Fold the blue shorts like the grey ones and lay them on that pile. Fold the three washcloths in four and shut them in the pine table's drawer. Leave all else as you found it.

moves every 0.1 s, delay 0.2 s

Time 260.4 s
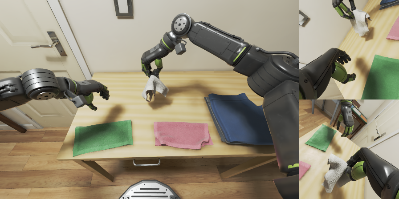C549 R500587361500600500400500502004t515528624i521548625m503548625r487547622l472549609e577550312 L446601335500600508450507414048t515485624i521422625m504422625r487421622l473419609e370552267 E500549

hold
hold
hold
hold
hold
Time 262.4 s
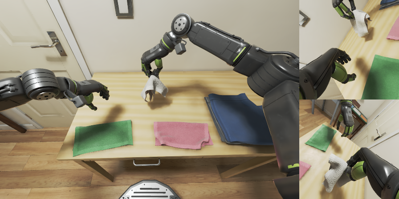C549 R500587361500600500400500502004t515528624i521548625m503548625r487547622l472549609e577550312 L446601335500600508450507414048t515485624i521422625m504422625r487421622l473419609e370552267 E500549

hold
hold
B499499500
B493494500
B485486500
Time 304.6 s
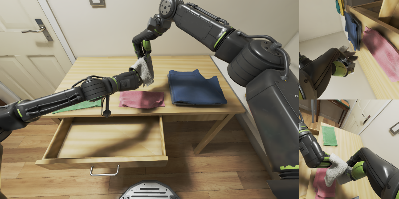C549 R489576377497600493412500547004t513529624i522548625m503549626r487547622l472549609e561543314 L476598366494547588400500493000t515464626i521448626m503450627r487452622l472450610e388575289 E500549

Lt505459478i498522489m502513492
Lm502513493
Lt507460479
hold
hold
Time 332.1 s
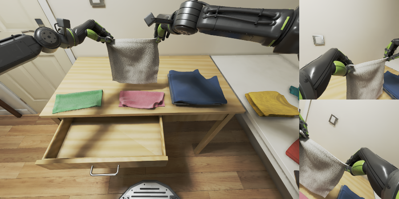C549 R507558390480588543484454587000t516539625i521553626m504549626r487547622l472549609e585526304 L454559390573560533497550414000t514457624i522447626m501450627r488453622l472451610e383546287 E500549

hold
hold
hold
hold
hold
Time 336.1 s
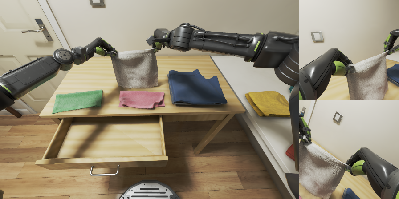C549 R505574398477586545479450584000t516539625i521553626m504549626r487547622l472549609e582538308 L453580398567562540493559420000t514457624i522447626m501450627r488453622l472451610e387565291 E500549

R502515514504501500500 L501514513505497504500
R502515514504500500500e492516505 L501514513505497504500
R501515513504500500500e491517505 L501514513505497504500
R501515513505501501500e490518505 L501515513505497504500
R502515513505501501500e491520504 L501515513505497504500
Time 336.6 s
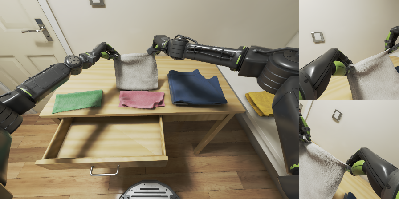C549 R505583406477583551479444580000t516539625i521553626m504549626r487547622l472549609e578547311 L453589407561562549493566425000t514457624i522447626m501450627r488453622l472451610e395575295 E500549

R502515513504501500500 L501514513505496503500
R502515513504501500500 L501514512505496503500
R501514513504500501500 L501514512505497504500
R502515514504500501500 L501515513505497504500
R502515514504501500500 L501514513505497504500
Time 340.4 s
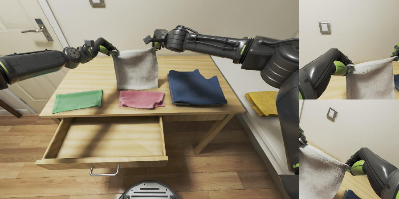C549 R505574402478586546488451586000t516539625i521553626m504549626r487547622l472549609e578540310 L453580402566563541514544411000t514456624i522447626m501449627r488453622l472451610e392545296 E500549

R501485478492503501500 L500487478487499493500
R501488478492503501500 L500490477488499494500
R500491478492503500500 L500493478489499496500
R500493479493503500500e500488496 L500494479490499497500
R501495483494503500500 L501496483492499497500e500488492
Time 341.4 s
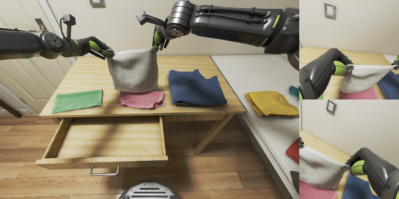C549 R505565384480594528497471596000t515539625i521553626m504549626r487547622l472549609e581527306 L453572384576562522521509403000t513456624i522447626m501449628r488453622l472451610e390520285 E500549

hold
hold
hold
L501498499
L502498499
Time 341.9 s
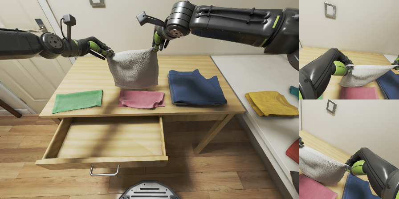C549 R505566384480594528496471596000t515539625i521553626m504549626r487547622l472549609e581527305 L453572384575562522522508403000t513456624i522447626m501449628r488453622l472451610e390520285 E500549

hold
hold
hold
hold
hold
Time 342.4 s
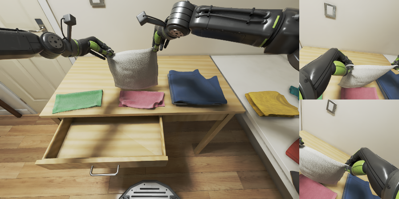C549 R505566384480594528496471596000t515539625i521553626m504549626r487547622l472549609e581527305 L453572384575562522522508403000t513456624i522447626m501449628r488453622l472451610e391520285 E500549

hold
hold
hold
hold
hold
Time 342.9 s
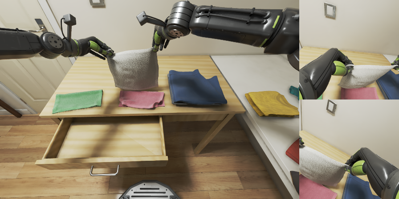C549 R505566384480594528496471596000t515539625i521553626m504549626r487547622l472549609e581527305 L453572384575562522522508403000t513456624i522447626m501449628r488453622l472451610e391520285 E500549

hold
hold
hold
hold
hold
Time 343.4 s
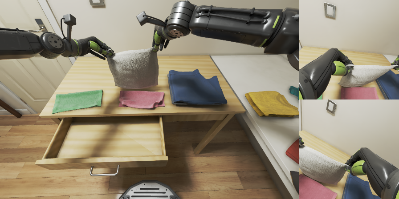C549 R505566384480594528496471596000t515539625i521553626m504549626r487547622l472549609e581527305 L453572384575562522522508403000t513456624i522447626m501449628r488453622l472451610e391520285 E500549

hold
hold
hold
hold
hold
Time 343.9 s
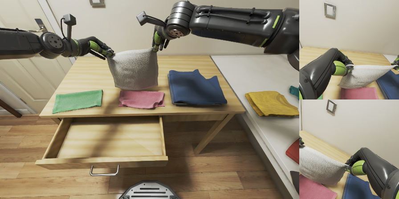C549 R505566384480594528496471596000t515539625i521553626m504549626r487547622l472549609e581527305 L453572384575562522522508403000t513456624i522447626m501449628r488453622l472451610e391520285 E500549

hold
hold
hold
hold
hold
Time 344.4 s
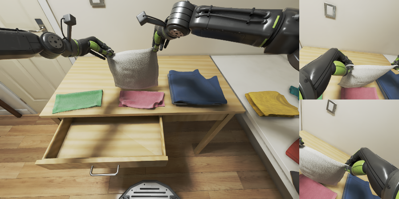C549 R505566384480594528496471596000t515539625i521553626m504549626r487547622l472549609e581527305 L453572384575562522522508403000t513456624i522447626m501449628r488453622l472451610e391520285 E500549

hold
R501504501500500501500 L501504502501500500500
R501509505501500501500 L501509506502500501500
R501514510502500502500 L501513510503500501500
R500516513502500502500 L501515513505501502500
R500516515504499501500 L501515515507501503500
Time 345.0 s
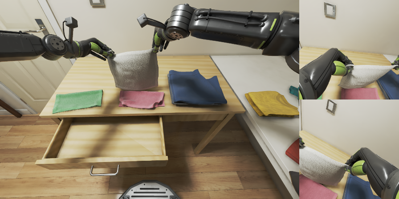C549 R505568385479594528497470595000t515539625i521553626m504549626r487547622l472549609e581528306 L453574385575562523521510403000t513456624i522447626m501449628r488453622l472451610e391522287 E500549

R500514516506498500500 L501513516508500503500
R501512516506498499500 L502511517509501504500
R502510518507498499500 L502509519510501505500
R501508520507498499500e492512505 L501508520511501506500
R501507521507498499500e490510505 L502506520512501506500
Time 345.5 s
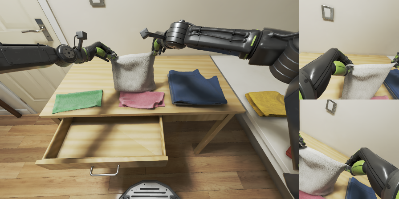C549 R505576394478591535495463593000t515539625i521553626m504549626r487547622l472549609e579536309 L454582394572563530519523405000t513456624i522447626m501449627r488453622l472451610e391534293 E500549

R500506520508498499500e490511505 L502505520512501506500
R501506520508498499500 L502505520512501507500
R501508520508497499500 L503507520512501508500
R501509520508497499500 L503509519512500508500
R502511518507498499500 L503510517512500508500
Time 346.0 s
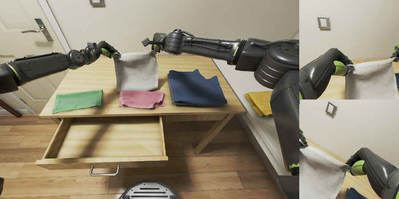C549 R505581406478586546490451587000t515539625i521553626m504549626r487547622l472549609e575542311 L454586407565563541512545412000t513456624i522447626m501449627r488453622l472451610e394552298 E500549

R501512515507498498500 L502510515512500508500
R501513514507498498500 L501512514511500507500
R501514513507498499500 L501513513511500507500
R501517513507499499500 L500515512511499508500
R501518512506500499500 L500516511510499508500
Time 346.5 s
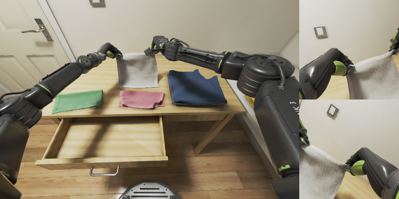C549 R505587417479580556484441579000t516539625i521553626m504548626r487547622l472549609e570552313 L454593417556563554503564423000t513456624i522447626m501449627r488453622l472451610e405578301 E500549

R501518510505500500500 L501517509508500507500
R501517508504499500500 L501516507508500507500
R501515505503499499500e486516499 L501512505507499506500
R501510502503500499500e489511500 L501509503505499505500
R502505500 L500504501503499503500
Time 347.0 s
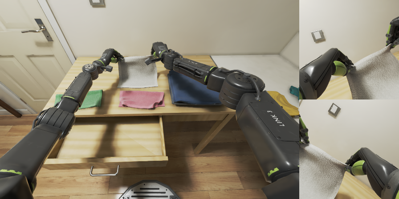C549 R504597424479575563482434573000t516539625i521553626m504548626r487547622l472549609e563565314 L454603424548560564494575434000t513456624i522447626m501449627r488453622l472451610e423591303 E500549

R501501499 L500499499
hold
hold
hold
hold
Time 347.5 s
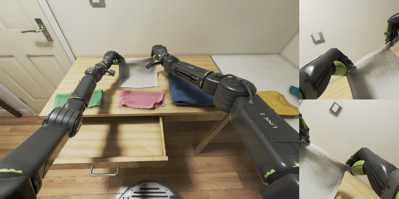C549 R504600425479573565481432571000t516539625i521553627m504548626r487547622l472549609e560568313 L454606425545559567491578438000t513456624i522447626m501449627r488453622l472451610e428591304 E500549

R501502497 L500501497500501502500
R502507496500499500500 L500504496500503503500
R502511494499499500500 L500507495500504503500
R502513493499499499500 L501509494500505504500
R501514491499499499500 L500510492499505505500
R502513490 L500509491499505505500
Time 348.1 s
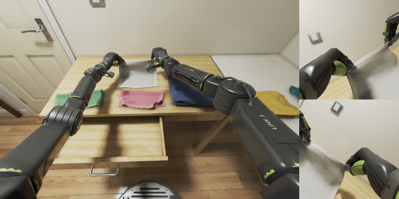C549 R504604424479574564480433571000t516539625i521553627m504548626r487547622l472549609e561570313 L454609425546561565486577438000t513456624i522447626m501449627r488453622l472451610e428590305 E500549

R502512489499499499500 L499509490499505505500
R501512489498499499500 L500507489499506505500
R501510488498499499500 L500507488498506506500
R501510486498499498500 L500507487497506506500
R501510485498499498500 L500506485498506505500
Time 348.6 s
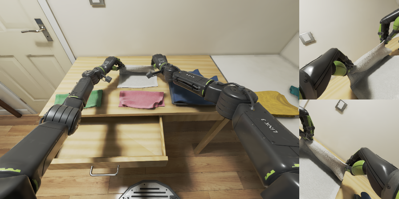C549 R505612419479576562478435573000t516539625i521553627m504548626r487547622l472549609e564575311 L454615420546566559472574439000t513456624i522447626m501449627r488453622l472451610e427589305 E500549

R501509485498499498500 L500506485498506505500
R501509486498498499500 L500507485497507505500
R501509487498499499500 L500506486498507505500
R501510487498499498500e505499499 L500506486498507506500
R501510486498499498500 L500507486498506506500
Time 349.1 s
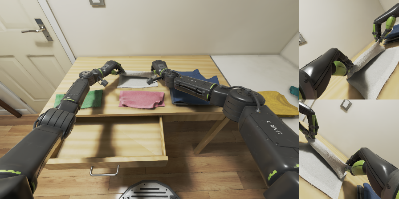C549 R505618412480579558474438575000t516539625i521553627m504548626r487547622l472549609e570576310 L454620414546573550458568440000t513456623i522447626m501449627r488453622l472451610e422591303 E500549

R501509487498499499500 L500506486498506505500
R501508488498499499500 L500505487498506504500
R501505491498500499500 L500503490498504503500
R502504494 L500502493499503503500
R501501496 L500500496
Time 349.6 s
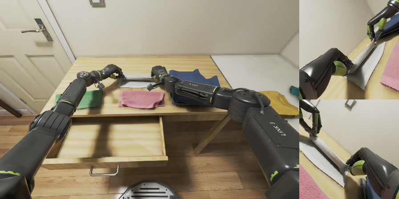C549 R505624405482581555472442576000t516539625i521553626m504548626r487547622l472549609e573577309 L454624407544579542446561443000t513456623i522447626m501449627r488453622l472451610e419592301 E500549

hold
L500498498
hold
R501499499
R502501498 L500499497500501500500
R502503496501499501500 L500501496501502500500
R502505494502499502500 L500502494502503499500
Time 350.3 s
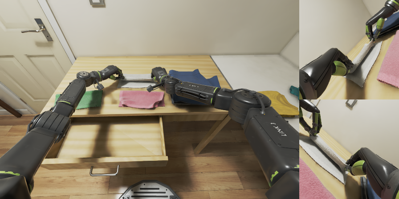C549 R505625404482582554472443577000t516539625i521553627m504548626r487547622l472549609e574577309 L453625406544580541443560443000t513456623i522447626m501449627r488453622l472451610e418592300 E500549

R501506493503500502500 L500503493502503499500
R501506492503500501500 L500504493501503499500
R502504493503500501500 L500503493501503499500
R502503495503500501500 L501502494501503500500
R502503496 L501501496501502500500
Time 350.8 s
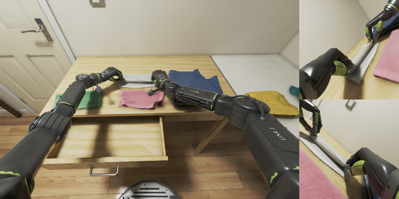C549 R505628401480579558472439574000t516539625i521553627m504548626r487547622l472549609e576584305 L453628403548578540442562448000t513456623i522447626m501449627r488453622l472451610e419593300 E500549

L500500497
L500499498
hold
hold
R501498498t504538480m501489494 L500498497500500501500i497523489
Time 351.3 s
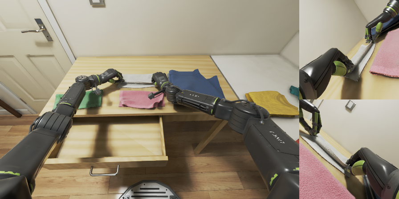C549 R505630401479578559473437573000t516539625i521554627m504548626r487547622l472549609e577586304 L453629403549578540441563450000t513456623i522447626m501449627r488453622l472451610e419593300 E500549

R501497497t503528486i499484493m501495496r500505500l499504500 L499498496500500502500t505478489i498515494m503508495r500496500l499496500
R502497496499499500500t500506495i500502499m499508498r500510500l499510501 L498498496499500502500t503499498i499499498m503496497r499489500l499489500
R502497496t498490499i499511499m499513500r499521502l500516500 L499497497499500502500t502515501i499490500m501487499r498481502l499481501
R501497497499499500500t498486500i498512499m499516500r500515501 L499497497499500502500t501518502i499489499m501489498r500488500l500488500
R500498497499499500500t499485501i498511498m500514500r501508499l501506499 L499497497500500502500t501519502i498487499m502488499r501492499l501494499
R500498498t500494501i499505500m500506500r501502498l501505500 L500498497t500507500i499492499m502493499r501497499l501497499
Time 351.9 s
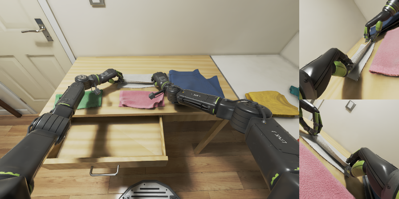C549 R506629400479579558472438574008t516536623i522560626m504559625r487562623l471562610e578585304 L453628402547579539439561449007t515463623i522441626m503440626r486438623l471436610e417594299 E500549

Rt500499500i499501500m500501500r500501499 Lt500501500m501497500
hold
Ri500499500m500499500
Lt500499500i500500501m500502500
R501498498t500493500i500506500m500506500r500507500l500507500 Lt500506500i500493501m500495500r500492500l500493500
R504496494498499499500t500487500i500512500m500513500r500512500l500513500 L497497495499501501500t500513500i500486500m501486500r500489500l501488500
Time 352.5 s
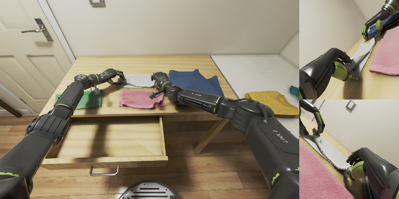C549 R506629399478579557472439574025t515527624i521567625m504567625r487567621l473569610e578584304 L452628401545580539438560449027t515473625i521432625m504431625r487434622l472432609e416594299 E500549

R507495490496498498500i500511500r500511500e511483502 L493497492498502503500i499485499m501485499r500489500
R510492487495496498500e515476503 L489496488498503505500i499489499m501489499r500493500l500493500
R511490484494494497500e518474501 L488494486498503505500m500494499
R510488484493493496500r500501500e515471502 L488492485497504506500i500499500m500498500e482492495
R506487485493492495500e510466504 L491490486497505507500i500502500
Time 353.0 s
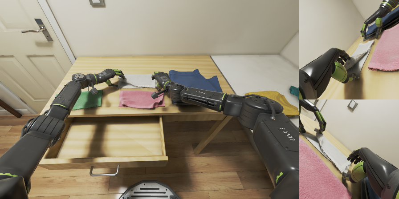C549 R508627396478582553468443576049t515515624i521579625m504579625r487579621l473581610e583578305 L449628398543583536434556450054t515485625i521416625m505417625r487421622l473419609e413594297 E500549

R505485487494491495500e506461505 L492488486497506507500i500503500m500502501
R504484488494489494500 L493486486496506507500i500504500m500503501
R503482490493488494500 L495482486496507508500i500504501m500504501
R502481490493488494500 L496482486496507508500i500504501m500504500
R503480492494490495500 L497481487496506507500
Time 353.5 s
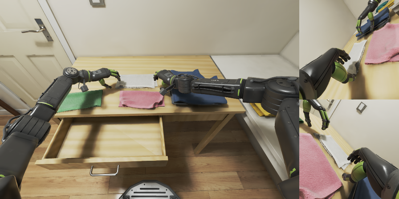C549 R512621388479590539451456575050t515514624i521579625m504580625r487580621l473582610e589559306 L444623391535589528424544453055t515486625i521417625m504416625r487420622l473418609e404589295 E500549

R502481493495491495500 L498481488496505507500
R501485495496493496500 L499484490497504505500
R501488497497495497500 L501488493498503503500
R501493498 L501493496499502502500
hold
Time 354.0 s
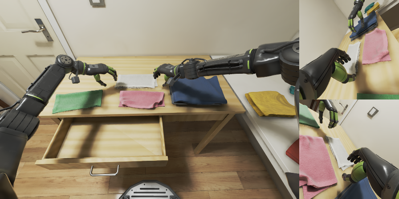C549 R513612384482595526434469568050t515514624i521579625m504580625r487580621l473582610e581534308 L442614385526595518414531459051t515486625i521421626m504420625r487420622l473418609e399583295 E500549

R500500498499500500500
hold
hold
B501500500
B508502501
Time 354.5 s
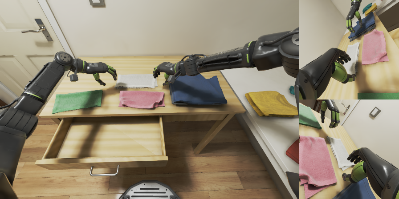C549 R513611384483596524432471568050t515514624i521579625m504580625r487580621l473582610e578530308 L442613384524596517413529460051t515486625i521421626m504420625r487420622l473418609e399582295 E500549

B519505501
B529507501
B530508501
R500501502 B522506502
hold
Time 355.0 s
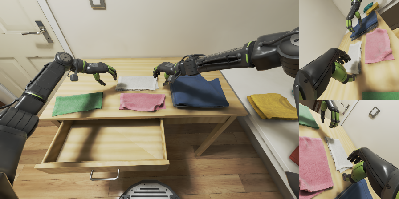C549 R513610385483596524432471568050t515514624i521579625m504580625r487580621l473582610e578530310 L442613385524596517413529460051t515486625i521421626m504420625r487420622l473418609e399582298 E500549

hold
hold
hold
hold
hold
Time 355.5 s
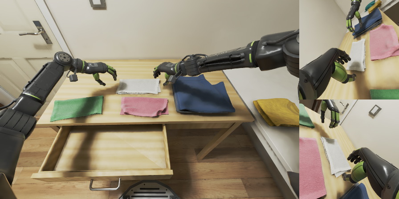C549 R513609383483595524432471567050t515514624i521579625m504580625r487580621l473582610e580530308 L442612383524596517413529461051t515486625i521421626m504420625r487420622l473418609e398582295 E500549

hold
hold
hold
hold
hold
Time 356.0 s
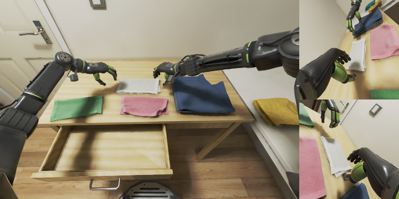C549 R513611383483596524432471568050t515514624i521579625m504580625r487580621l473582610e579530307 L442613384524596516413529460051t515486625i521421626m504420625r487420622l473418609e399582295 E500549

R499500500
R496501499501500500500
R492502499503499499500
R488503498504499499500
R485503498504499498500
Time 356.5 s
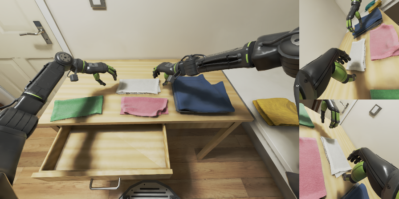C549 R512611384483595525432471567050t515514624i521579625m504580625r487580621l473582610e578532308 L442613384524596517413529460051t515486625i521421626m504420625r487420622l473418609e399582295 E500549

R484504497504499497500e498517505
R482506495504498497500e501523505
R484508492503498495500e501526505
R484508490502498494500e500525504
R485509486500496493500e500526503
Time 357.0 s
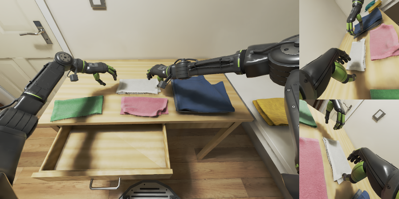C549 R504614383487594530429470564050t515514624i521579625m504580625r487580621l473582610e578539310 L442613384524596517413529460051t515486625i521421626m504420625r487420622l473418609e399582295 E500549

R486509483498494492500e500527502
R488510479496492491500e499527502
R490509476495490491500e500527500
R492508473494487492500e502528498
R493505471493485493500e502526497
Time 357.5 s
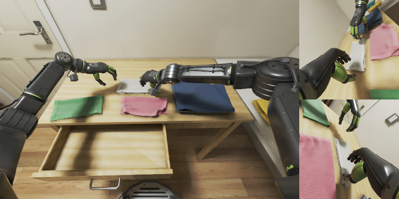C549 R496619375498596527420482558050t515514624i521579625m504580625r487580621l473582610e579552311 L442613384524596517413529460051t515486625i521421626m504420625r487420622l473418609e399582295 E500549

R494502471493483495500e500526497
R495500471493482497500e501525496
R497498473494482499500e502523495
R499496475495482500500e501521495
R500495478496483501500e500517496
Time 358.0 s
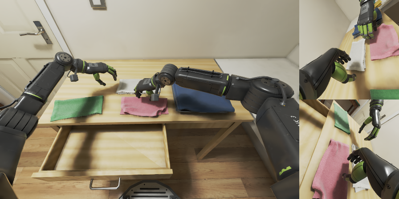C549 R492622360503599514406498534050t515514624i521579625m504580625r487580621l473582610e580567310 L442613384524596517413529460051t515486625i521421626m504420625r487420622l473418609e399582295 E500549

R500495482497486502500e499513497
R500495486498489502500e500510497
R501495489499491502500e499508498
R501497493e500506498
R501499497500498500500
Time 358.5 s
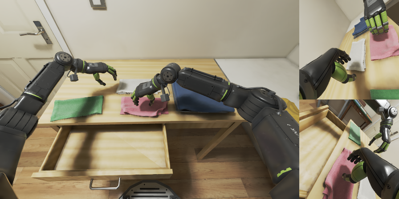C549 R491620349498600508400498506050t515514624i521579625m504580625r487580621l473582610e581575307 L442613384524596517413529460051t515486625i521421626m504420625r487420622l473418609e399582296 E500549

hold
hold
hold
hold
Rt500498500i500502500m500502500r500502500l500502500 L507498497499502501500t500501500i500498500m500498500r500498500l500498500
L514497494498504502500
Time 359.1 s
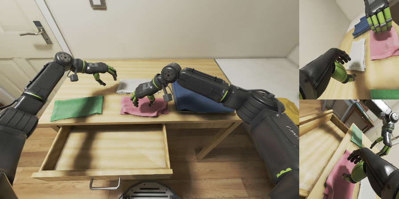C549 R491620347497600507400497500050t515514624i521579625m504580625r487580621l473582610e581576307 L442613384524596517413529460051t515486625i521421626m504420625r487420622l473418609e399582296 E500549

L521496492497506504500
R502498499 L525496491496507505500
R502498499500500501500 L527496491496508505500
L527497490496508504500
L527498491495508505500
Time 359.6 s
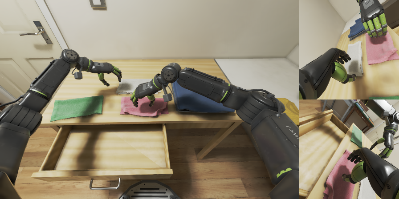C549 R491620347497600507400497500054t515512624i521581625m504581625r487581621l472584610e581576307 L449612381521597510409523466054t515487625i521419626m504418625r487418622l473416609e402580298 E500549

L527498492495508505500
L527498492496508504500
L526499492496508504500
L527499493497507504500
R500500499 L528500493499506503500
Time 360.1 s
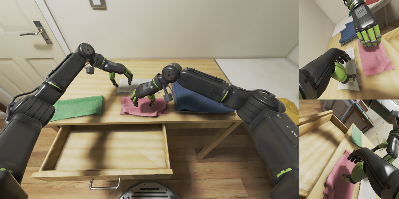C549 R491620347496600507400496500054t515512624i521581625m504581625r487581621l472584610e581576306 L465612376512599498403512481054t515487625i521419626m504418625r487418622l473416609e413577306 E500549

R500501499 L529503493499506502500
R500502499 L529505494499506502500
R501502499 L528506494500506502500e520497507
R501503499 L526507494500506502500
R500503499 L523509494499506502500
